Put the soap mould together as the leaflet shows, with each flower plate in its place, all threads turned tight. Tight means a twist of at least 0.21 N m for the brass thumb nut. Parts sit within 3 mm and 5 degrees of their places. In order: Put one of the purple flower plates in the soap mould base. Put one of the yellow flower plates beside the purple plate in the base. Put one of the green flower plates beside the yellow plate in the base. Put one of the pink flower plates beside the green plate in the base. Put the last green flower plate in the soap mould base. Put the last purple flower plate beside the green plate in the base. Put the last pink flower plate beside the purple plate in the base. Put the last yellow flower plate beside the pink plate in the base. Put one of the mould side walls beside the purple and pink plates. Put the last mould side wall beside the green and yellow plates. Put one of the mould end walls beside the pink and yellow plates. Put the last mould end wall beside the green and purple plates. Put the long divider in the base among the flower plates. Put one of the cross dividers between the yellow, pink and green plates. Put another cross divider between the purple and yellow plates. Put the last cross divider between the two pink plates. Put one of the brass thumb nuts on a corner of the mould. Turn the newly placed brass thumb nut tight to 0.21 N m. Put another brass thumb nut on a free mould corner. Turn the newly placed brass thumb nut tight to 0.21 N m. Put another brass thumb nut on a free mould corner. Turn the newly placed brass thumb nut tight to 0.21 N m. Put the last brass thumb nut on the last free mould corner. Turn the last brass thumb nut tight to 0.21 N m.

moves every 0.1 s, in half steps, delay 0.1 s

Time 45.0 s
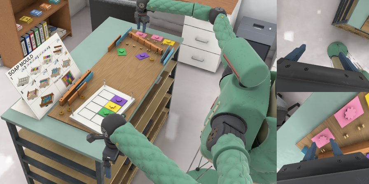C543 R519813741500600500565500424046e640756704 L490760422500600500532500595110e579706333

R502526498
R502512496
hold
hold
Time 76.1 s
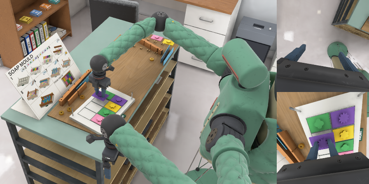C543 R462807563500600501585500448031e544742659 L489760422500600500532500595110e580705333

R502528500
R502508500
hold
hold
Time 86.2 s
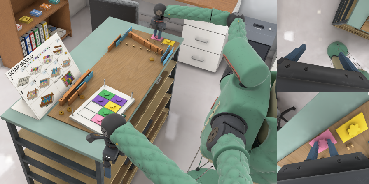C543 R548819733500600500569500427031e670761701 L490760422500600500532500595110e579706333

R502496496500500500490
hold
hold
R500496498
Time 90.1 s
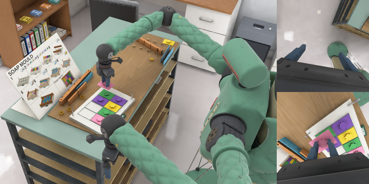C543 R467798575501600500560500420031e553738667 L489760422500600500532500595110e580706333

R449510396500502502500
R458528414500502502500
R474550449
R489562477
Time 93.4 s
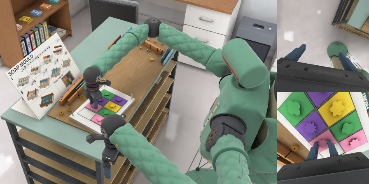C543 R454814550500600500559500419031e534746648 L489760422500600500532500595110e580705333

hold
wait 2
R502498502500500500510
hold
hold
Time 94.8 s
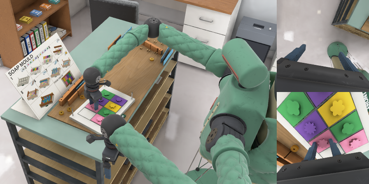C543 R454814550500600500559500419041e534746647 L489760422500600500532500595110e580705333

R504460502
R506454506500500500503
R519464525500498500500
R536484550500496500500
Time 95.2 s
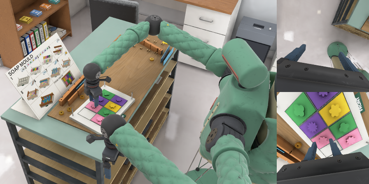C543 R455807551500600500559500419044e535742648 L489760422500600500532500595110e580705333

R554494581500492500500
R567496603500490500500
R579498618500490500500
R581498616498490500500e594508588
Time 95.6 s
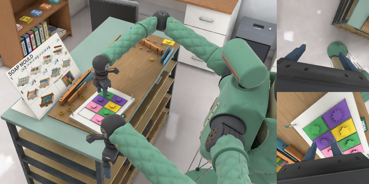C543 R466806568500600501563501423044e547742661 L489760422500600500532500595110e580705333

R581498616500490500500e600506585
R579496618500490500500e604506579
R579498616500490498500
R577498616500490498500
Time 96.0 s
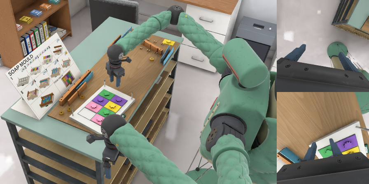C543 R482806592499600500569501427044e569742680 L490760422500600500532500595110e580706333

R579498618500490498500
R579498618500490500500e620514556
R581498618500490500500e622510548
R579498616500490500500
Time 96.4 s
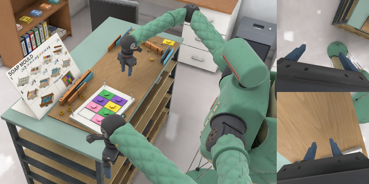C543 R498806616499600500574500433044e594746694 L489760422500600500532500595110e580706333

R579498616502490498500
R577498614502490498500
R579498616500490500500e619520520
R579498618500490500500e625516516
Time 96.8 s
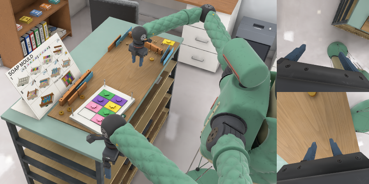C543 R514806640500600500579500438044e621750702 L490760422500600500532500595110e580706333

R581498620500488500500
R579498616500488498500
R579498616502490498500
R579498618502490500500
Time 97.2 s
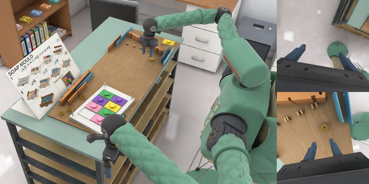C543 R530806664500600499584500445044e647754704 L490760422500600500532500595110e579706333

R579498616500490500500
R579498616500490500500
R579498616502490500500
R579498616502490500500
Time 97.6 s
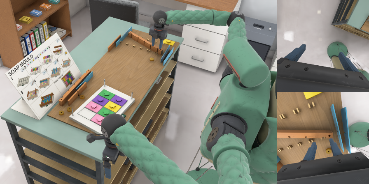C543 R546806688499600499587500451044e669759701 L490760422500600500532500595110e579706333

R577498614500490498500
R575496610500490498500
R566496597502492500500e545516486 Le494498502
R556498579502494500500
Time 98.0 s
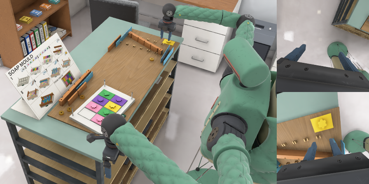C543 R562806712500600499591500458044e685762697 L490760422500600500532500595110e579706333

R534496550502496500500
R517498523
R504504504
R502510498
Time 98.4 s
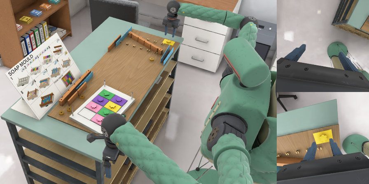C543 R568807721500600500592500460044e691764695 L490760422500600500532500595110e579705333

hold
R500500498500498500500
R500496498
R500496498500500500500
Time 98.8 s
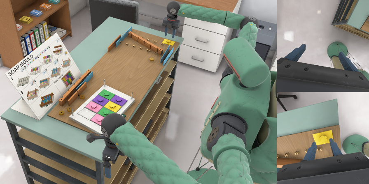C543 R568809721500600500592500461044e691764695 L490760422500600500532500595110e579705333

hold
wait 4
R502496496
R500496494
hold
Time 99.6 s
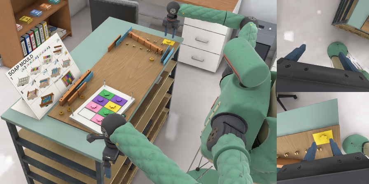C543 R568809721500600500592500460044e691764695 L490760422500600500532500595110e579705333

hold
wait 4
R502500496
R504506494
R504518494
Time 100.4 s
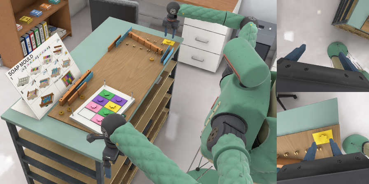C543 R568809721500600500592500460044e691764695 L490760422500600500532500595110e579705333

R502530496
R500538498
R500538498
R500526498
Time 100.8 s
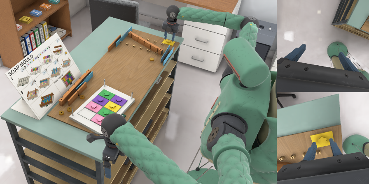C543 R568816720500600500592500460044e692764695 L490760422500600500532500595110e579705333

R502514498
hold
hold
hold
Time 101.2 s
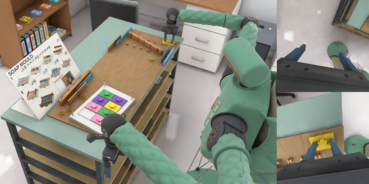C543 R568819720500600500592500460044e692764695 L490760422500600500532500595110e579705333

R500496498500500500460
R500496498500500500460
R502496498500500500460
hold
R502496496500500500490
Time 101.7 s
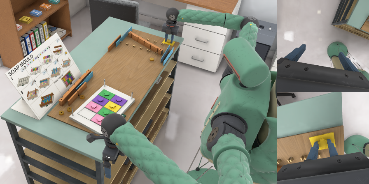C543 R568819720500600500592500460030e692764695 L490760422500600500532500595110e579705333

R500496496500500500490
R500496498500500500490
hold
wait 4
R502486498
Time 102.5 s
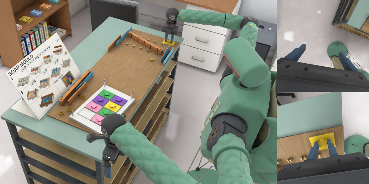C543 R568819720500600500592500460030e692764695 L490760422500600500532500595110e579705333

R502474498
R500452496
R496438492
R483442473
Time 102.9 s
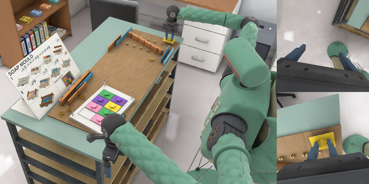C543 R568813720500600500592500460030e692764695 L490760422500600500532500595110e579705333

R470462449
R450480420502502500500
R433490397
R425496384500502500500
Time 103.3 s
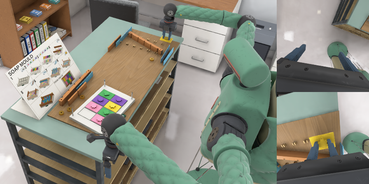C543 R560807708500600500591500460030e687763697 L490760422500600500532500595110e579705333

R423496380498504500500
R425496382e411482520
R423496380e403476520 Le492496504
R423496382500502502500e395472515
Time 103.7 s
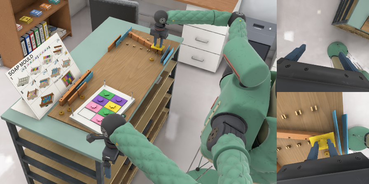C543 R544806684500600500591500458030e671760701 L489760422500600500532500595110e579705333

R423496382
R425496384500504500500
R423496380
R425498382e374478498
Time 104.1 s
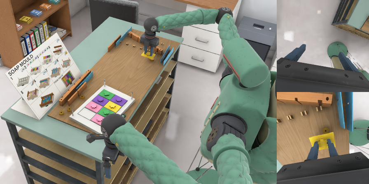C543 R528806660500600501590500456030e649755704 L490760422500600500532500595110e579705333

R425498384498502502500e372474490
R425496384498504502500e367472482
R425496384
R425496384500502502500
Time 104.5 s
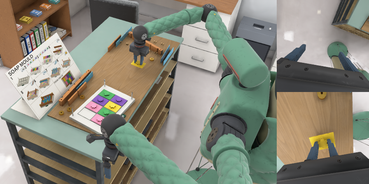C543 R512806636500600500589500454030e623749702 L489760422500600500532500595110e579705333

R425498384500502502500
R425498384500504500500e366484456
R425496384e364482446
R427496386500502502500e373484440
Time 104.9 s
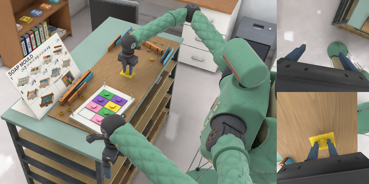C543 R496806612501600500588500452030e595746694 L489760422500600500532500595110e580705333

R425498384500502502500e373490432
R423496384e373494424
R425496386498502500500e380496418
R427498386498504502500
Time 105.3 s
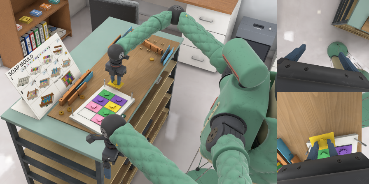C543 R480806588500600501587500451030e570743681 L489760422500600500532500595110e580705333

R427498386
R427496386500502502500
R427496388500502502500e401502397
R425496386500502502500e405498389
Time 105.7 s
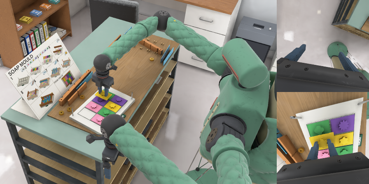C543 R464806564500600500586500449030e548742663 L489760422500600500532500595110e580705333

R427496388500504502500
R437496401
R449498424
R468506452
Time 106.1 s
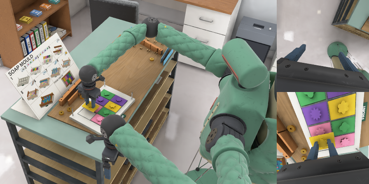C543 R450806542500600501585500448030e531742642 L489760422500600500532500595110e580705333

R487518479
R498522498
R502522502
R502512502
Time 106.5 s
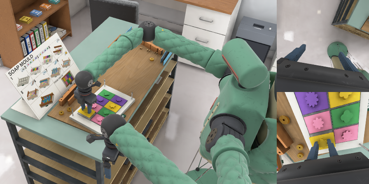C543 R446810537500600500585500448030e526744635 L490760422500600500532500595110e580705333

hold
hold
hold
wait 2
R504498502
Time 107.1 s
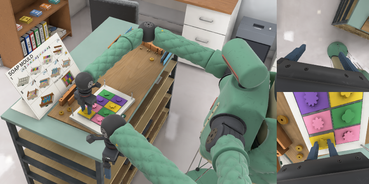C543 R446812537500600500585500448030e526745635 L489760422500600500532500595110e580705333

R504498504
hold
hold
hold
R502496502
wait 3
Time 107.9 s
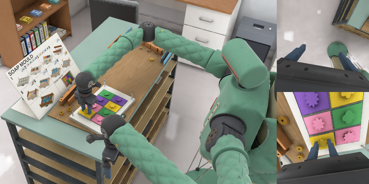C543 R446812538500600500585500448030e526745635 L489760422500600500532500595110e580705333

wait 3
R504498502
R504502502
R502504502
R502504500
R502502500
R504502500
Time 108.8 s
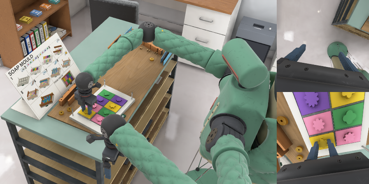C543 R446813538500600500585500448030e526746635 L489760422500600500532500595110e580705333

R502502502
R502504502
hold
hold
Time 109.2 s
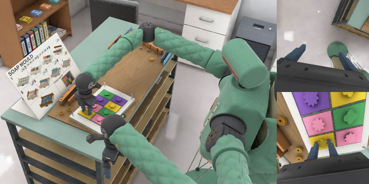C543 R446814538500600500585500448030e526746635 L489760422500600500532500595110e580705333

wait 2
R504498500500500500510
R504498500500500500509
R502498502
hold
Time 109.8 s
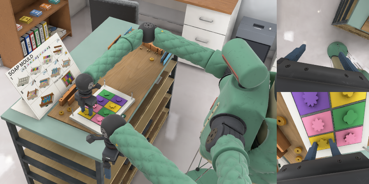C543 R447815538500600500585500448040e526747635 L489760422500600500532500595110e580705333

hold
hold
R502488500
R504476500
R504452502
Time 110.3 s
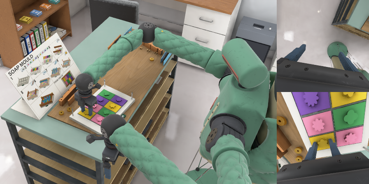C543 R446814538500600500585500448039e526746635 L489760422500600500532500595110e580705333

R506434506500502500496
R513432527500508500500e513466513
R526448551500516500500
R540472586500524500500
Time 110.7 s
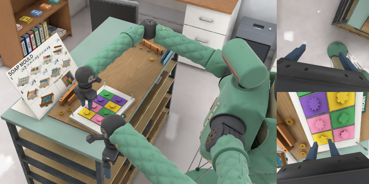C543 R447803540500600500584500446035e528740637 L489760422500600500532500595110e580705333

R553486611500532500500
R558496627500538500500
R560498625498538500500
R560498625500538500500e580504586
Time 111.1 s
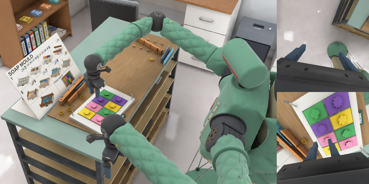C543 R457800560500600500571501429035e541738655 L490760422500600500532500595110e580705333

R560498625500536500500e584500580
R560496627500538500500e590500578
R560498629500538498500e593508574
R560498627500536498500e591510566
